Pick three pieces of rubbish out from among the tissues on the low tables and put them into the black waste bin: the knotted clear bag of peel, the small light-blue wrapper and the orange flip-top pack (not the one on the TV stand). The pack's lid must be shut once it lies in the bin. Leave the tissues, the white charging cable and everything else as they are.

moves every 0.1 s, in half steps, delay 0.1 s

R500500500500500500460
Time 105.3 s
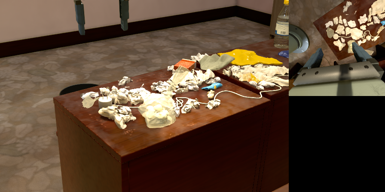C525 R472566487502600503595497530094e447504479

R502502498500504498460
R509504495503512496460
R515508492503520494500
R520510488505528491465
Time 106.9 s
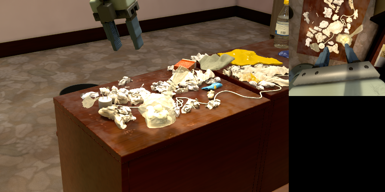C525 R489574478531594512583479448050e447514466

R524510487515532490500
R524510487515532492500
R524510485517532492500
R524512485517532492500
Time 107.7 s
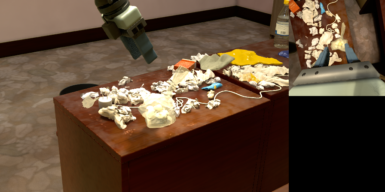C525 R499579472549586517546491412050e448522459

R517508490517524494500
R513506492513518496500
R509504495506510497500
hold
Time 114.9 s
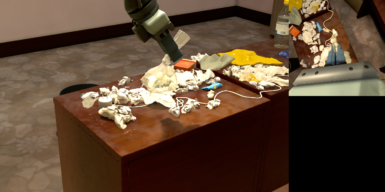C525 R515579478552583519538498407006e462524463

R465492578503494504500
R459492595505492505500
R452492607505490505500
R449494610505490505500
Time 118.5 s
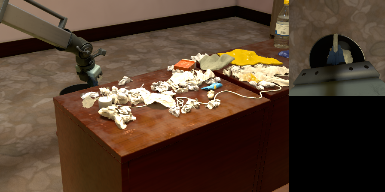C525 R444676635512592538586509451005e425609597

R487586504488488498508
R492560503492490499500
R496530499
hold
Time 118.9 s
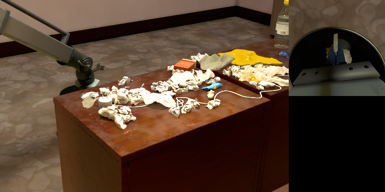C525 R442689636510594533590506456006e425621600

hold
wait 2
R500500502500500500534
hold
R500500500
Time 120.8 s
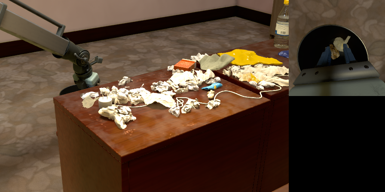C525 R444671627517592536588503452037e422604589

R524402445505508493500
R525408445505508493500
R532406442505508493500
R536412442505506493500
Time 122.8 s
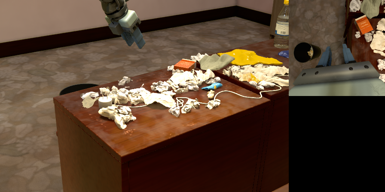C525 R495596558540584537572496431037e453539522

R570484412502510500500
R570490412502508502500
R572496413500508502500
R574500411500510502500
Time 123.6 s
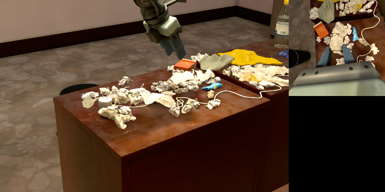C525 R525594521542584533563499422037e479538493

R553506434500508502500
R536504454
R517502476500502500500
R507500491500502500500
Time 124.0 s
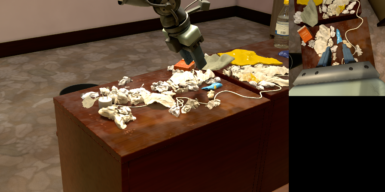C525 R534596509542585532560500420037e487539484

hold
R500500502
hold
hold
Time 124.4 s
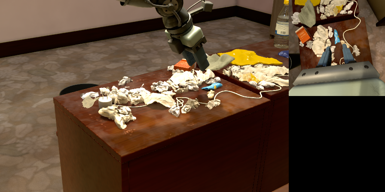C525 R535596508543585531559500419037e487539484

R513510510500500500497
R528524520500500500496
R544536530
R550542533500498500500
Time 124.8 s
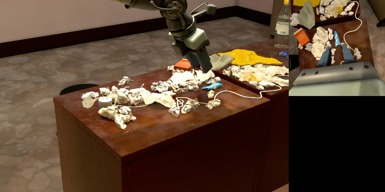C525 R540600512543585531559500419037e492543488

R542544530
R527540522
R515534512
R509534505
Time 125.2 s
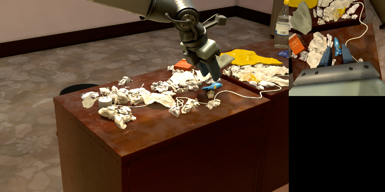C525 R547608517542585532560500420033e500551492

R504534503
R502530502
R500518502
R500506500
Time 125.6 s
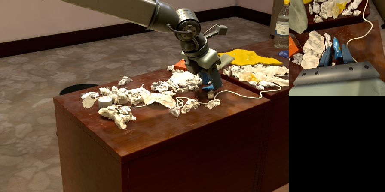C525 R547614517542585532560500420033e500556493

hold
R500500500500500500497
R500500500500500500496
hold
hold
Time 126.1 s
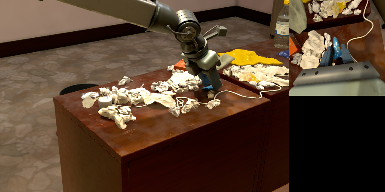C525 R547614517542585532560500420029e500557493

R500500500500500500497
hold
R500500500500500500497
hold
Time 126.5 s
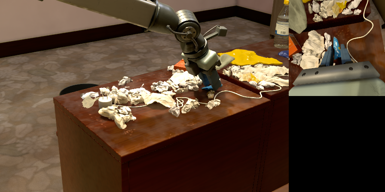C525 R547614517542585532560500420023e500557493

R500500500500500500497
hold
R500500500500500500497
hold
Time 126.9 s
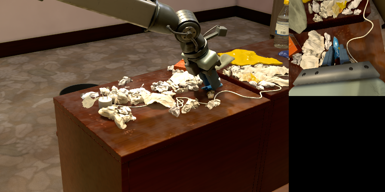C525 R547614517542585532560500420017e500557493

R500500500500500500497
hold
R500500500500500500497
hold
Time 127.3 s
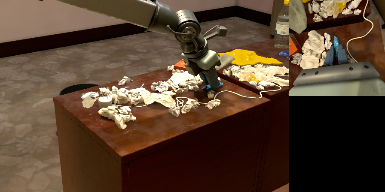C525 R547614517542585532560500420011e500557493

R500500500500500500497
hold
R500500500500500500497
hold
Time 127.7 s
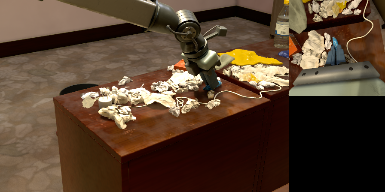C525 R547614517542585532560500420002e500557493

hold
hold
hold
R500500500500500500496
hold
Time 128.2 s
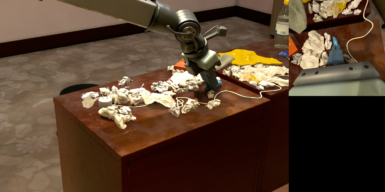C525 R547614517542585532560500420001e500557493

hold
R500486500500500500508
R500468500
R500450500
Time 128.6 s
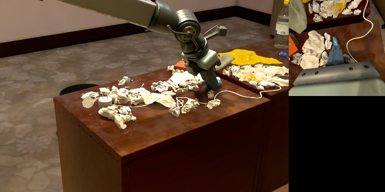C525 R547612517542585532560500420001e500554493

R500440502
R497434504
R493434507
R489448511
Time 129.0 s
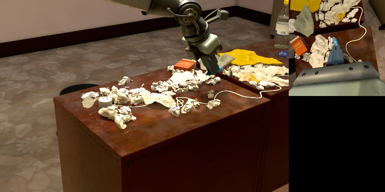C525 R547600518542585532560500420002e499542493

R490462511
R495482505
hold
R500500500
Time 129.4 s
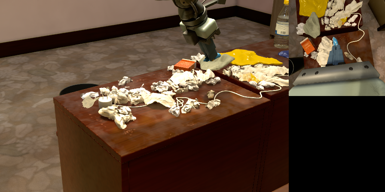C525 R545593519542585532560500420002e498537494

hold
R497500504
R483498518500498500500
R467496536
R448494558500496498500
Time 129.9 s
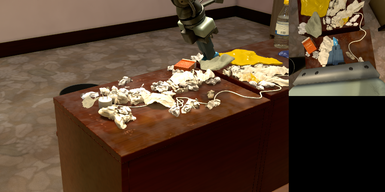C525 R542593523542585532560500420002e495537497

R434494574500492498500
R424494583500492498500
R424494583502492500500
R424498583502492500500
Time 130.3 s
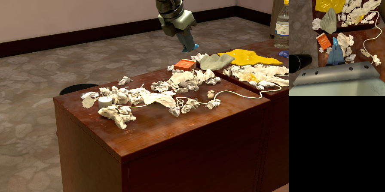C525 R527591539541584534564499424002e481536510

R426504583500492498500
R424512585500492498500
R424516585500492500500
R427522579500492500500
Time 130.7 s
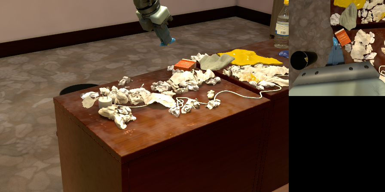C525 R509594559540584537569499428002e467537524

R425530579500490500500
R427538577500490500500
R427546577500492500500
R432550572500492500500
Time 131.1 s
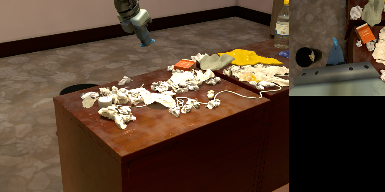C525 R494602575538584539573498432002e455544537

R432556570498492500500
R435562566496492501500
R435566566496492503500
R437570562496490503500
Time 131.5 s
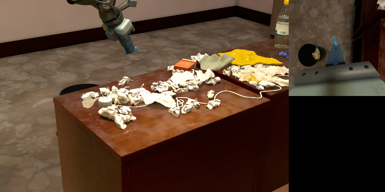C525 R482614587535585539577497436002e444555550

R439572561496490503500
R442576557495492505500
R440580559493492507500
R443580553493492507500
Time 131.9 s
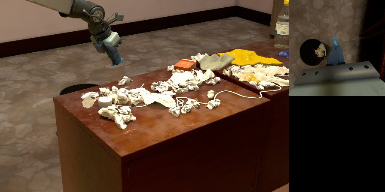C525 R469630600530588537581497441002e436568563

R443580551493492507500
R443582551491492509500
R443586551491492509500
R445586549491490509500
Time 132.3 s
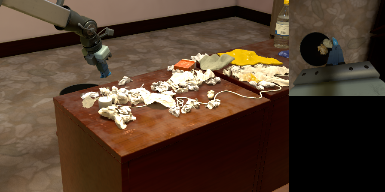C525 R457647610523591533584498446002e430582575

R445590547490490511500
R448588544490492513500
R448590544490492513500
R448592540490492513500
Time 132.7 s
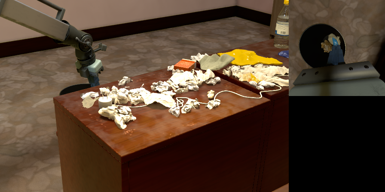C525 R446666620514595528587502451002e425598587

R451592538490492513500
R453592534492492513500
R458588529492492513500
R467570522494492511500
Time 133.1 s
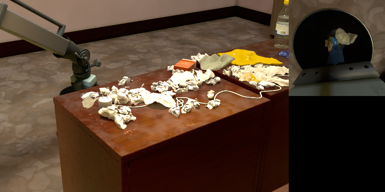C525 R436685627503597522590507456002e422615598

R476552513497494510500
R489526505
R498508502
hold
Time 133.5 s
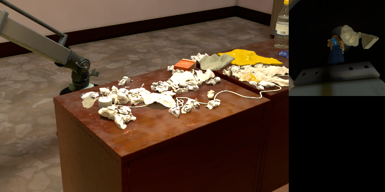C525 R433692629499598521590510459002e422622600

hold
hold
R500500500500500500528
hold
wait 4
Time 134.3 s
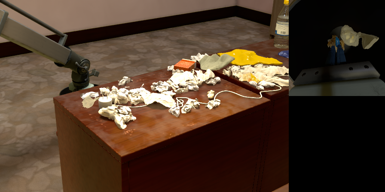C525 R433692629499598521590510459017e422622600

hold
hold
hold
hold
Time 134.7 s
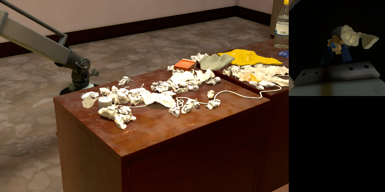C525 R433692629499598521590510459030e422622600

hold
hold
hold
R508476497501500496500
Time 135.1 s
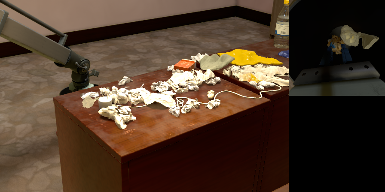C525 R433692629499598521590510459030e422622600

R519450494503500494500
R530422488507500491500
R539408483510500489537
R546400476510500487500
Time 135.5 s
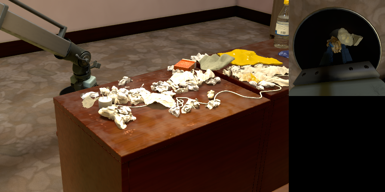C525 R439678627504597525591506459030e424609596

R550402470512502487500
R553404465514502488500
R556406461513500490500
R558412457511500489500
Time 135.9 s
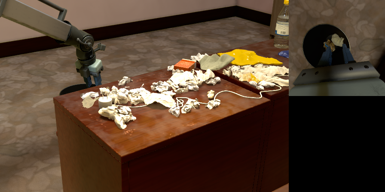C525 R451655618513593534591502459049e429591584

R558412455511500489500
R561410454511502489500
R559416451511502491500
R563416448511500493500
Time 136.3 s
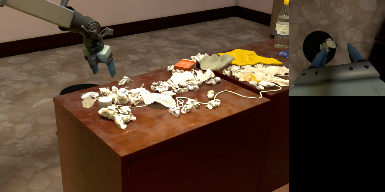C525 R462639610519589541591500458067e436576571

R563418448509500493500
R564420446507500495500
R564420446507502495500
R564424444505502495500
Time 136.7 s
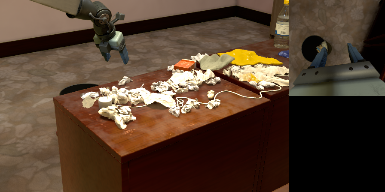C525 R477620597523585546591498458067e445562557

R564426444504500497500
R569428439503500496500
R569432437503502496500
R569440435502502498500
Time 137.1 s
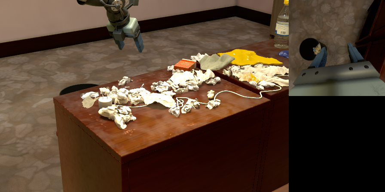C525 R491605584525584548590497457067e456550545

R573444433
R576452429502502500500
R578460426502502498500
R576472425504502499500
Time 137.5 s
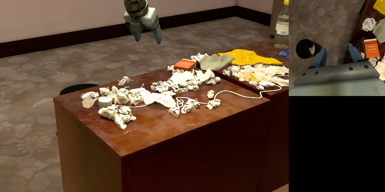C525 R505596571526583549590498456067e470541531

R581480422504502501500
R579490424504502501500
R574496429504504501500
R561500439
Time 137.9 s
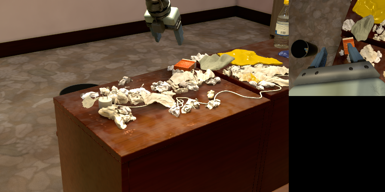C525 R522594555527582551589500455067e485539516

R542500459502502500500
R523502477
hold
hold
